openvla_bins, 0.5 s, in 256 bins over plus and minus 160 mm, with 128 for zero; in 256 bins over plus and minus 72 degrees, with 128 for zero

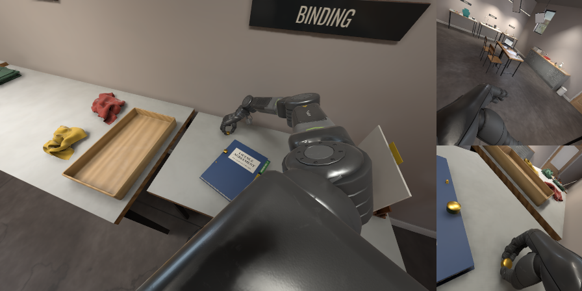R 62 -79 885, 0 61 79, -100 0 0, 14, tips 15 32 124, 24 59 125, 6 63 125, -10 41 59, -21 40 54. L -513 192 -68, -76 -8 65, 49 -73 48, 96, tips 15 12 123, 21 -106 124, 4 -106 125, -13 -107 122, -28 -104 102. Base. Head -41 53. Camera 1455, 0 -60 -80

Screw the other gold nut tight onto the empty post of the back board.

121 120 89 129 121 119 1 128 128 128 128 128 128 128 128 128 128 129 126 128 129 127 128 128 128 128 128 128 255 128 128 128 128 128 128 128 128 128 128 128 128 128 128 128 128 128 128 128 128
